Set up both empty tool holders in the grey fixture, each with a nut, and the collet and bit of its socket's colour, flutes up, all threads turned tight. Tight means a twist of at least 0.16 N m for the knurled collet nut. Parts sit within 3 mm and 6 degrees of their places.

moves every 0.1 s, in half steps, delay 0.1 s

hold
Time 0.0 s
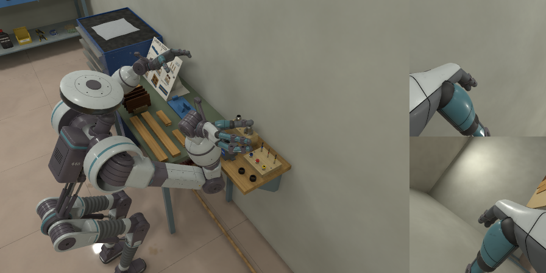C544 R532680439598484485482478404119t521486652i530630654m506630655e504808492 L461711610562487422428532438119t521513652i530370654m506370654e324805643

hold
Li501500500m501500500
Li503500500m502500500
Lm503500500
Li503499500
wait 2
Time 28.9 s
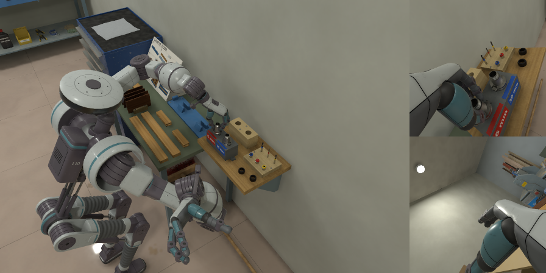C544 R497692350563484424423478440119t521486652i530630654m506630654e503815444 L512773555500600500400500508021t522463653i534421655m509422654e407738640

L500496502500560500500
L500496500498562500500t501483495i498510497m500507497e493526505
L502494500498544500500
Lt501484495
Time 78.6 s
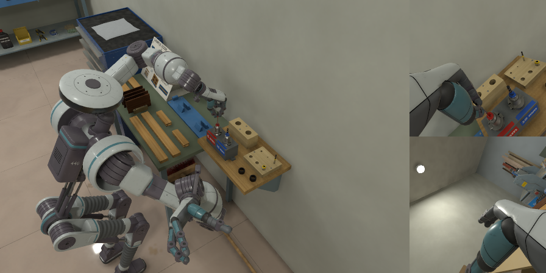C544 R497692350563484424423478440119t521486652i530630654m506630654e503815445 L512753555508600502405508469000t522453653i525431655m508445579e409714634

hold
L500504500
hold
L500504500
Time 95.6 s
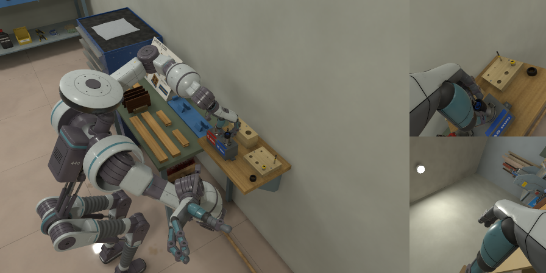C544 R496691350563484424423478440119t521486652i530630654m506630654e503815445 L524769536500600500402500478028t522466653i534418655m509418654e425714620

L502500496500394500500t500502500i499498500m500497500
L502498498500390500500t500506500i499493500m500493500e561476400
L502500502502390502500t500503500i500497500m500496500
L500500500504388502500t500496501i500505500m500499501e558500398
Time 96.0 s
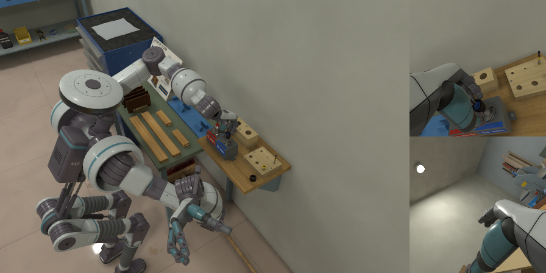C544 R497692349563484424423478440119t521486652i530630654m506630654e503815444 L524769535501600498441499419033t521468653i533415655m509414654e436708604

L500502498504388502500t500495501i500505500m500499501e546486398
L500498498504390502500t500495500i500506500m500499500e532456391
L500498500502390502500t501495499i500503499m500503499e518440391
L500496500502446502500t502486496i499507498m500508498e508470443
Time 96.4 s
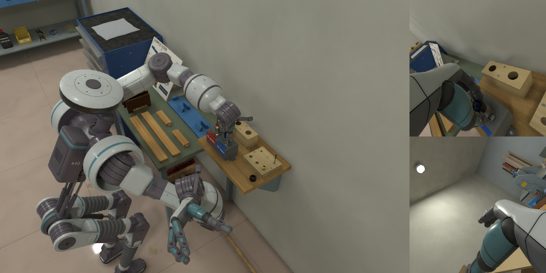C544 R497692350563485424423478440119t521486652i530630654m506630654e503815445 L524769535501600499510499400032t521467654i533417655m509412655e445705583

L502496500502536502500t503478493i498511496m500512496e492496517
L500500504500594500500t502482495i498511497m500508498e478512574
L498496504498610498500t501485496m500505499
L498498502498612498500t502483495i499511497e457506598
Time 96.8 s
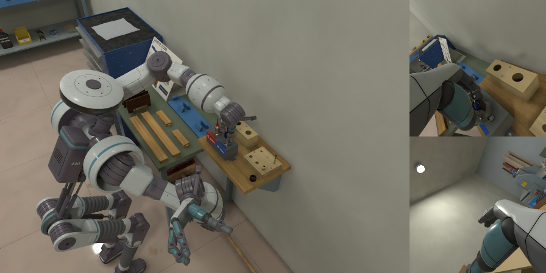C544 R497692349563484424423478440119t521486652i530630654m506630654e503815444 L524769535500600500512500401025t522463653i533418654m509418653e444702583

L500498500500612498500t502481494i499512497m500506498e454524606
L500498502500610498500
L500498504498610498500t502484495i499511497m500505498e440528606
L500498502496610500500t501492498i499505499m500502499
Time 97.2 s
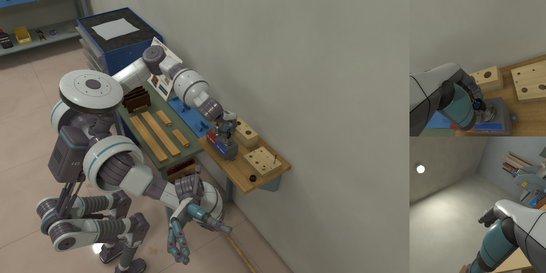C544 R497692350563484424423478440119t521486652i530630654m506630654e503815444 L524769535500600501435501424024t522463653i534418655m509418653e434705604

L500498502498606500500t500499500i500499500m500499500e444544588
L502498502498558498500t500501500
L502498500496476498500i500499500m500499500
L502498496498418500500t499500500i500499500m500499500e539468440
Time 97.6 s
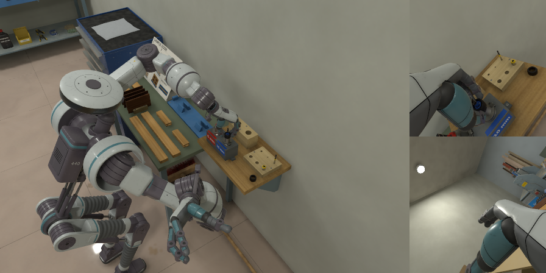C544 R496692350563484424423478440119t521486652i530630654m506630654e503815444 L524769536500600501402500480028t522465653i534417655m509417653e424712619

L502500496500396500500t500500499i500498500m500498500
L502500498502390500500t501505500i500495500m500495501e559472402
L502502500502388500500t501508500i500494500m500493501
L502500500504388500500t500502501i500505500m500502501e557500400
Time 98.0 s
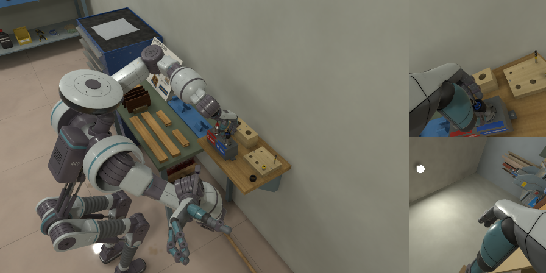C544 R496692349563484424423478440119t521486652i530630654m506630654e503815444 L524769535500600499430499429030t521466653i534416655m509416653e434706604

L500500498504390502500t500500501i500506500e553506401
L500500498502390502500t500499500m500505500e539482400
L500500500502390502500i500505500m500505500e526454392
L500496500502430502500t500496499i499502499m500501499e510458427
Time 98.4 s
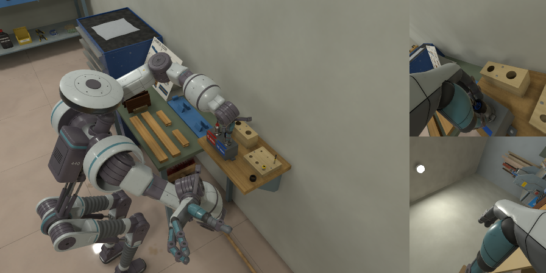C544 R497692350563484424423478440119t521486652i530630654m506630654e503815445 L524769535501600499516499401033t522470654i534418655m509416655e445705584

L500496498502516502500t500488498i499505499m500504499e498498504
L500500500500584500500t501480495i498509497m500507497
L498500502500608500500t502476493i498513496m499511496e468510587
L498498500500612498500t502479493m499509496
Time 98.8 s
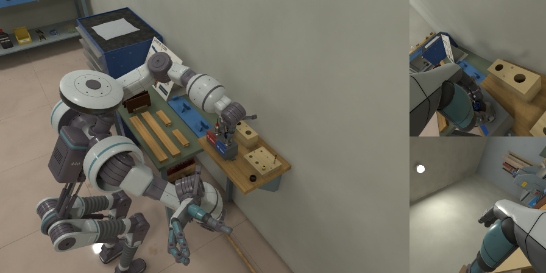C544 R497692349563484424423478440119t521486652i530630654m506630654e503815444 L524769535500600500516500401025t522465652i534419655m509419654e444701582

L500498500498612498500t501480494m500509496
L500498500498612498500t501481495m500509497e449538613
L500498500498612498500t501482495m500508497
L500498502498610498500t500490498i499506499m500504499
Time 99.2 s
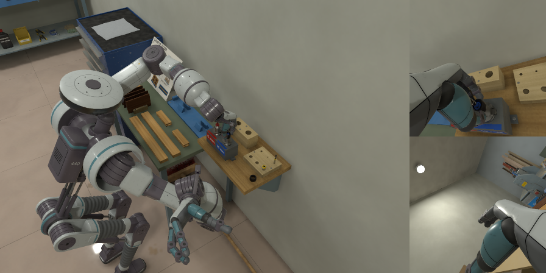C544 R496692349563484424423478440119t521486652i530630654m506630654e503815444 L524769535500600500438500421024t522464652i533420654m509420653e435705603

L500498500498606498500t500499500i500501500m500501500e441544592
L500498500498572498500t500500499i500499500m500499500
L500498500498494498500
L502500498498428500500t500500499i500499499m500499499e532468449
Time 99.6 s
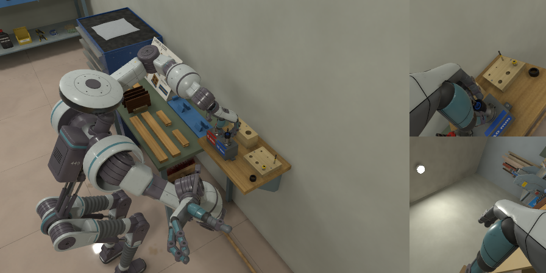C544 R497692350563484424423478440119t521486652i530630654m506630654e503815445 L524769536500600501403500476026t522466653i533419655m508419654e425714620

L502500496498398500500t500501500i500499500m500499500
L502500498500390500500t501504501i500495500m500495500e561472402
L500500500502388502500t500507501i500493500m500493500
L500498500504388502500t499500501i500502500m501498500e560498398
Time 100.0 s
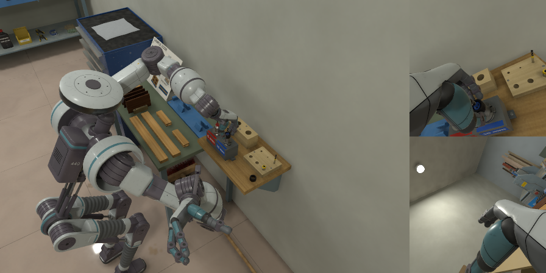C544 R497692349563484424423478440119t521486652i530630654m506630654e503815444 L524769535501600498434499425031t522467652i534416655m508416654e434709606

L500500498504388502500t499496500m501499500e552496399
L500500498504388502500i500504500m500499500e538472396
L500500500504390502500t500495500i500504500m500498501e524446390
L500496500502404502500t500501500i500501500m500500501e515446403
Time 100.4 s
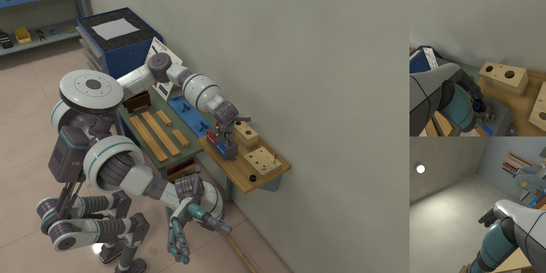C544 R497692350563485424423478440119t521486652i530630654m506630654e503815444 L524769535501600499512499401032t521467653i534417655m509412654e445706585

L500494500502444500500t501491498i499505499m500505499
L500498500502482500500t502482495i498509497m499510497
L500500502t502476493i498513496m499511496
hold
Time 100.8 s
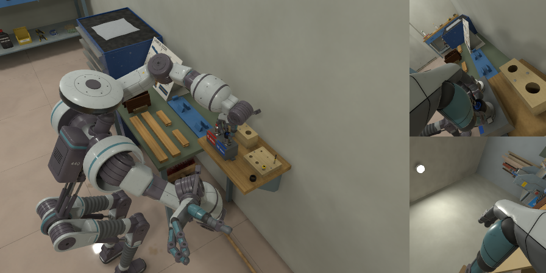C544 R497692349563484424423478440119t521486652i530630654m506630654e503815444 L524769535501600500554500416029t521465653i534418655m509414654e447700573

L498500500500514500500t503477493i498514496m500507498
L498500502500554500500t503478493e491514545
L500500502500592500500
L500500504500610500500t502480494i498513496m500506498e470512589
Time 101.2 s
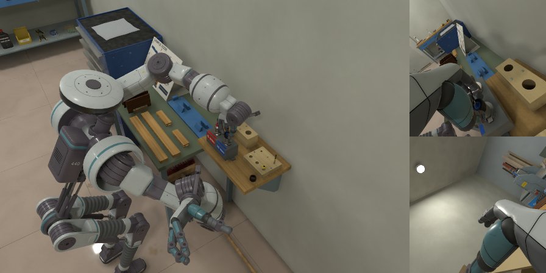C544 R497692349563484424423478440119t521486652i530630654m506630654e503815444 L524769535500600500546500411024t521463652i534418654m508418653e446701577

L500500502500612500500
L500500502498612500500t502481494m500505498
L500500502498612498500i499512497e451536611
L500500502498612498500t502482495
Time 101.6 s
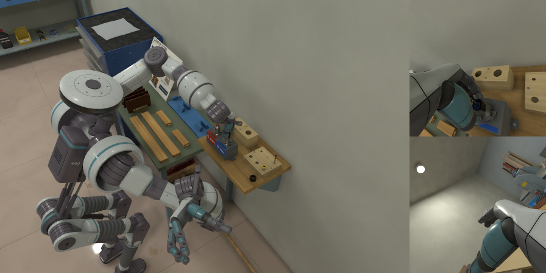C544 R497692350563484424423478440119t521486652i530630654m506630654e503815444 L524769535499600500469500405024t521463652i533419654m508418653e438702595

L502500502498610498500t501488497i499508498m500503499
L502500502498606498500t500497500i499501500m500501500e441546596
L502500502496584498500t500500499i499499500m500499500
L502500500496512498500t500500499i500499500
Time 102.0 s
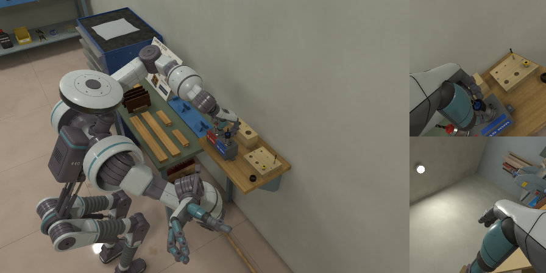C544 R496692350563484424423478440119t521486652i530630654m506630654e503815444 L524769535499600501410500457025t521464653i534419654m508418653e427712617

L502502500498438498500i500499500m500498500e527472457
L502500496500402500500t499500500i500499500
L502498496502392500500t501502500i500496499m500496500e559472408
L502500500502390500500t501507501i500494500m500494501e564482396
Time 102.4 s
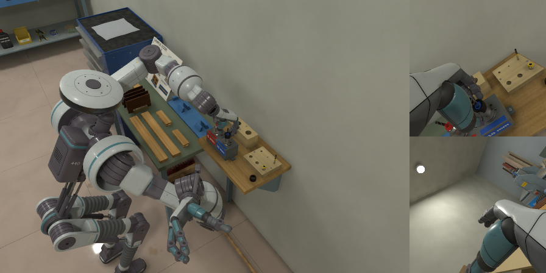C544 R496692350563484424423478440119t521486652i530630654m506630654e503815444 L524769536500600499418500443030t520466652i533417655m508416653e430710612

L502500502504388500500t501501501i500502500m501499502
L500500500504388502500t500497501i500503501m501504502e554498399
L500500498504390502500i500505500m501509500e542478396
L500498498504390502500t500499500i500505500m500505500e526448390
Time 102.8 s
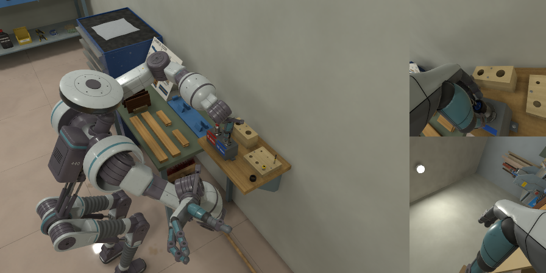C544 R497692350563484424423478440119t521486652i530630654m506630654e503815444 L524769536501600499487499401034t521469653i534416655m509414655e443709592

L500498500502404502500t501498500i500501500m500501500e515446403
L500496500502482500500t501490498i499504499m499503499e503478470
L500498500500564500500t502481495i499508498m499507497e487508547
L500498504500602500500t502481494i499511497m499509496e473510581
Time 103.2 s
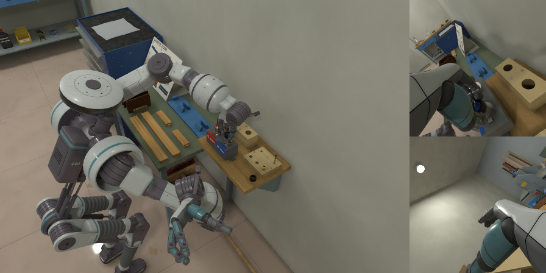C544 R497692349563485424423478440119t521486652i530630654m506630654e503815444 L524769535500600500545500411029t521467654i534418655m509418655e446701576

L500498502500610500500t501483495m500509496
L500498500500612498500t501484496m500508497e456516602
L500498500498612498500t501485496
L500498502496610500500m500507498
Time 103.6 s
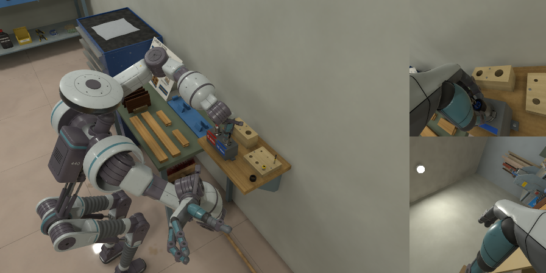C544 R497692350563484424423478440119t521486652i530630654m506630654e503815444 L524769535499600501473501404025t522464653i534418655m509420654e439703595

L500498502498610500500t500489497i499507498m500505498e438528604
L500498502498606498500t500496499i500502499m500502499
L500496500496594498500t500499500i500499500m500499500e449542579
L500498500496526498500t500501500
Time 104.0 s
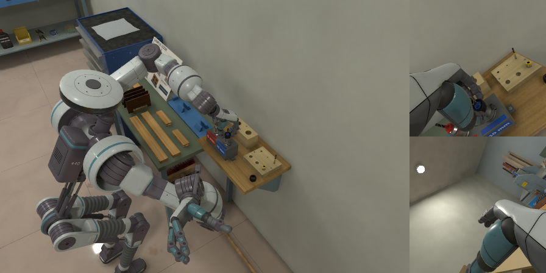C544 R497692350563484424423478440119t521486652i530630654m506630654e503815444 L524769536499600502407500463026t521465653i534419655m509420654e427710615

L500500500496448500500i500499500m500499500e522480466
L503500494498404500500i500499500m500498500
L503500494500392500500t500502500i500497500m500497500e559464404
L502502498502388500500t501507500i500493500m500493500
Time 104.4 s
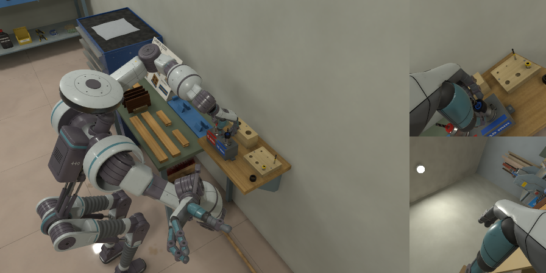C544 R496692350563484424423478440119t521486652i530630654m506630654e503815444 L524769536500600499416500446029t521467653i534417655m509418654e429709612

L502500502502388502500t500499500i499502500m500499500e562490394
L500500500502388502500t500495500i499506500m500499500
L500500498504388502500t500494500i499506500m500499500e549502401
L500502498504388502500t501500500i500505500m500499500e534472395
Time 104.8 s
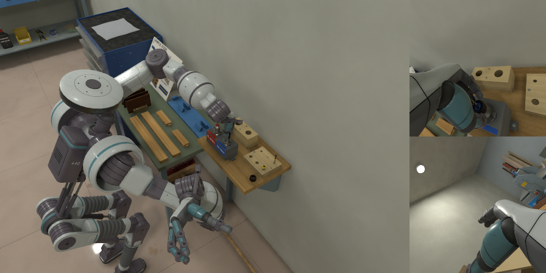C544 R497692350563484424423478440119t521486652i530630654m506630654e503815445 L524769536501600498482499402033t521468653i534416655m509414654e442707593

L502498500504394502500t501493498i500503499m500504499e520448394
L500496500502462502500t502483496i499507498m500509498e507474455
L500496500502550500500t503474492i498511496m500512496e488500533
L498500504500598500500t502479493e471506579
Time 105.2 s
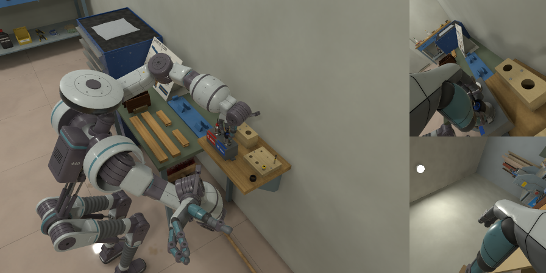C544 R497692349563485424423478440119t521486652i530630654m506630654e503815445 L525769535500600500542500409026t522464653i534418655m509417653e446701576

L498498504500610500500t501479494i498513496m500509497e464508593
L500498502500612498500t501480495m500508498
L500500500498612498500t501480494i499512497e450522609
L500498502498612500500t502481494i499510497m500507498e447546617
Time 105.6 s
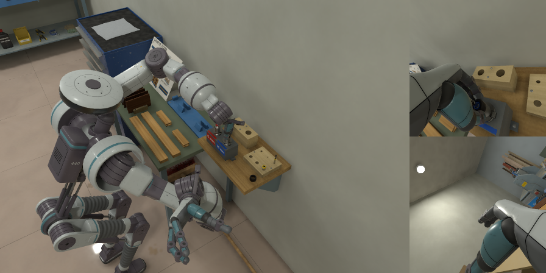C544 R496692350563484424423478440119t521486652i530630654m506630654e503815444 L524769535499600501477500403024t522463652i533419654m509418653e439703593

L500498504498612500500t502485496i499509498m500506498
L500500502496608498500t501494498i499503499m500502499e441542598
L500498502496600498500t499500500i499500500m500499500
L502498502498542498500i500499500
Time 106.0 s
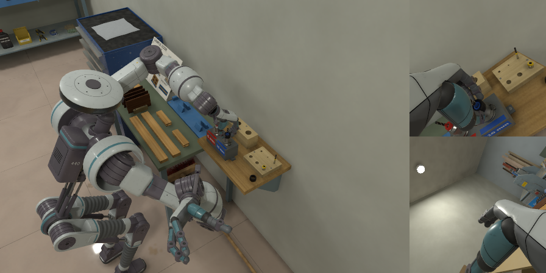C544 R497692350563484424423478440119t521486652i530630654m506630654e503815444 L524769535499600501413500451025t521464653i534420654m509418654e428711615

L502500500498462498500t499500500i500499500m500499500e515486477
L502502496498412498500t499500500m500499500
L502500496500394500500t500501500i500498500m500497500e556466412
L502500500502390500500t501507500i499494500m500494500
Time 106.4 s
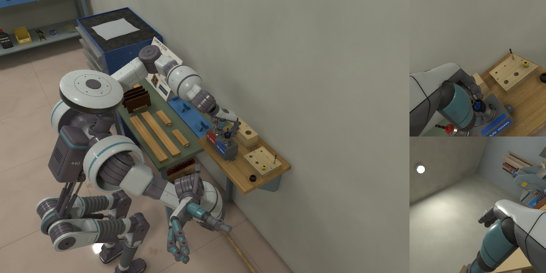C544 R496692350563484424423478440119t521486652i530630654m506630654e503815444 L524769536500600500414500449029t519466653i534418655m509417654e429711614

L502500500504388500500t502505500i500496500m500496501e562490396
L500502500502388502500t502496500i500505500m500503501e557502400
L500500498502390502500t501494500i500505500m500506501e547492401
L500500498504390502500i500506500m500505500e532460393
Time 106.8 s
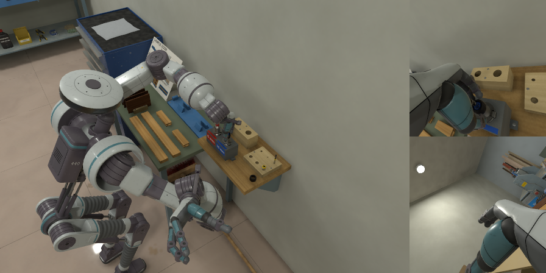C544 R497692350563484424423478440119t521486652i530630654m506630654e503815444 L524769536501600499479499402036t521470653i534415655m509412655e442709594

L500498500504390502500t500501500i500501500m500506500e521440388
L500496500502446502500t501495499i500504499m500502499
L500496500500536502500t502486497i499507498m500505498e494496517
L500498502500592500500t502482495i499509497m500506496e480514572
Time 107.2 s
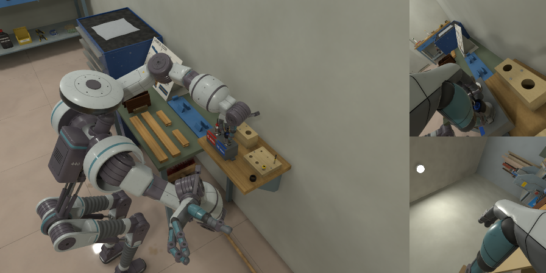C544 R497692349563485424423478440119t521486652i530630654m506630654e503815444 L524769535500600500544500410028t521467653i534419655m509418655e446700576

L500498502500610498500t501484496m500506497
L500498500500612498500t501483495i498510497m500507497e457508598
L500498500498612500500i498509498m500507498e454526608
L500498502498612500500t500484496
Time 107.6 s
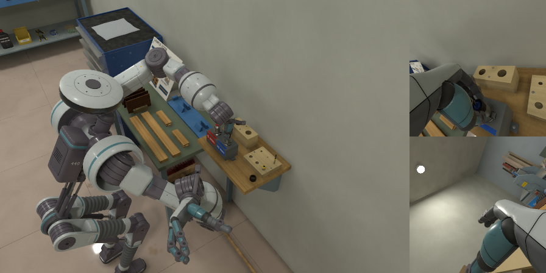C544 R496692350563484424423478440119t521486652i530630654m506630654e503815445 L524770535500600501471501404025t522464653i534420654m509419654e440702592

L500498502498612498500t501485496i499509498m500506498e438526608
L500498502496608498500t500493498i500504499m500503499
L500498502496604498500t500499500i500499500m500499500e444544588
L500498502496558498500t500500499
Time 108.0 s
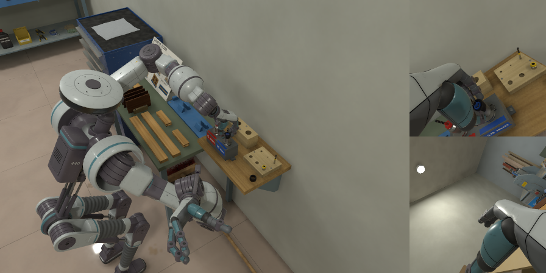C544 R497692350563484424423478440119t521486652i530630654m506630654e503815444 L524770535499600501415500447025t522465653i534420655m509420654e428709614

L500498500498476498500t500500499i500499500m500499500
L502500496498418500500t499500500i500499500m500499500e539468440
L503500494500396500500t500501500i500499499m500498499
L502500498502390500500t501505500i499494499m500494499e561474400
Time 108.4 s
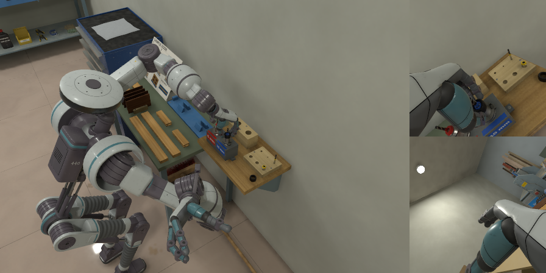C544 R496692350563484424423478440119t521486652i530630654m506630654e503815444 L524769536500600500412500453029t521467653i534418655m509417654e428709614

L502502500502388502500t500507500i500493500m500492500
L500500500502388502500t500497501i500503501m500498501e557502402
L500500498504390502500t500496501i500504501m500498501e553510403
L500498498504390502500t500495500i500505500e540480398
